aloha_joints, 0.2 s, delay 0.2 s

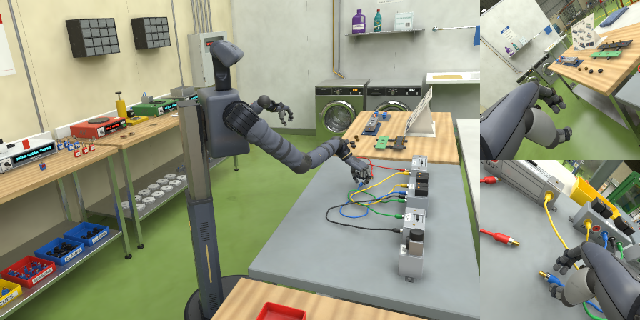R joints 45 -2 -42 56 -12 -84 84, 668 -89 28, 8 1 -100, 69 -72 5, 23, tips 16 29 124, 24 67 125, 6 67 125, -10 40 66, -21 39 59. L joints 4 44 8 133 13 -89 45, 489 409 244, 32 14 -94, -81 -47 -35, 33, tips 15 -23 124, 23 -71 125, 6 -70 126, -10 -40 66, -21 -39 59. Torso joints 791. Base. Camera -267 -1622 778, 21 92 -33, 97 -24 -8
[0.074, 0.773, 0.135, 2.316, 0.221, -1.545, 0.792, 0.34, 0.015, -0.023, 0.124, 0.023, -0.071, 0.125, 0.006, -0.070, 0.126, -0.010, -0.040, 0.066, -0.021, -0.039, 0.059, 0.779, -0.037, -0.738, 0.985, -0.209, -1.472, 1.458, 0.24, 0.016, 0.029, 0.124, 0.024, 0.067, 0.125, 0.006, 0.067, 0.125, -0.010, 0.040, 0.066, -0.021, 0.039, 0.059, 0.791, 0.000, 0.000, 0.000]

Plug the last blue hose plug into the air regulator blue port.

[0.072, 0.773, 0.135, 2.316, 0.220, -1.545, 0.793, 0.34, 0.015, -0.023, 0.124, 0.024, -0.071, 0.125, 0.006, -0.070, 0.126, -0.010, -0.040, 0.066, -0.022, -0.039, 0.059, 0.846, -0.056, -0.802, 0.846, -0.116, -1.455, 1.466, 0.28, 0.015, 0.026, 0.124, 0.024, 0.068, 0.126, 0.006, 0.068, 0.125, -0.010, 0.040, 0.066, -0.021, 0.039, 0.060, 0.792, 0.000, 0.000, 0.000]
